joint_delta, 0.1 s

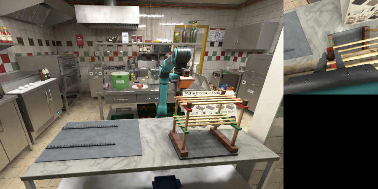R joints 26 0 75 0 105 -6, 573 -245 330, 0 0 -100, 33 94 0, 24. Base. Camera 1146 -753 589, -85 40 -34, 42 91 0

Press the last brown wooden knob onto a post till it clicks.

R500501495500504500492 B500500500
